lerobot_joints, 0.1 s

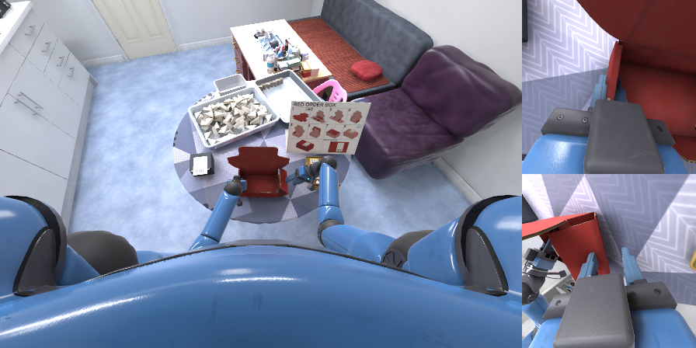R joints 11 11 74 37 -92 -11, 493 -162 63, 1 60 -80, -2 -80 -60, 46. L joints -17 -4 86 -13 -47 22, 512 118 25, 59 -1 -81, -2 -100 0, 13. Torso joints 740. Base. Head 0 62. Camera 92 -1 897, 47 0 -88, 0 -100 0
{"right_j1.pos": 11.1, "right_j2.pos": 11.1, "right_j3.pos": 73.8, "right_j4.pos": 36.5, "right_j5.pos": -92.0, "right_j6.pos": -10.8, "right_grip.pos": 49, "left_j1.pos": -17.5, "left_j2.pos": -4.5, "left_j3.pos": 85.8, "left_j4.pos": -13.0, "left_j5.pos": -47.5, "left_j6.pos": 22.5, "left_grip.pos": 14, "t1.pos": 740.1, "forward.pos": 0.0, "left.pos": 0.0, "turn_left.pos": 0.0, "pan.pos": -0.1, "tilt.pos": 62.0}

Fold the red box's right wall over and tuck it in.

{"right_j1.pos": 10.9, "right_j2.pos": 11.4, "right_j3.pos": 73.4, "right_j4.pos": 36.4, "right_j5.pos": -91.8, "right_j6.pos": -10.8, "right_grip.pos": 51, "left_j1.pos": -17.5, "left_j2.pos": -4.4, "left_j3.pos": 84.2, "left_j4.pos": -13.9, "left_j5.pos": -44.9, "left_j6.pos": 23.5, "left_grip.pos": 10, "t1.pos": 739.5, "forward.pos": 0.0, "left.pos": 0.0, "turn_left.pos": 0.0, "pan.pos": -0.1, "tilt.pos": 62.0}
